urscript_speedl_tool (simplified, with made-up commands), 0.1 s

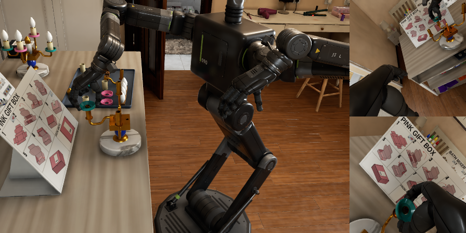R -282 609 1044, 3 100 3, -93 4 -35, 49, tips 15 15 124, 23 78 126, 7 80 125, -11 43 56, -22 42 51. L 212 468 817, -1 100 0, 97 1 23, 96, tips 15 12 123, 21 -106 124, 4 -106 125, -13 -107 122, -28 -104 102. Base. Camera 1652, 3 52 85, 100 -5 0

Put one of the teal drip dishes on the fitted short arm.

right: speedl(in_tool([0.003, 0.001, 0.073, -0.05, 0.08, 0.00]), a=5)
right: rq_move(163)
right: set_thumb([0.000, 0.000, 0.000])
right: set_index([0.000, 0.000, 0.000])
right: set_middle([0.000, 0.000, 0.000])
right: set_ring([0.000, 0.000, 0.000])
right: set_little([0.000, 0.000, 0.000])
left: speedl(in_tool([0.000, 0.000, 0.000, 0.00, 0.00, 0.00]), a=5)
left: rq_move(0)
left: set_thumb([0.000, 0.000, 0.000])
left: set_index([0.000, 0.000, 0.000])
left: set_middle([0.000, 0.000, 0.000])
left: set_ring([0.000, 0.000, 0.000])
left: set_little([0.000, 0.000, 0.000])
set_base([0.000, 0.000, 0.00])
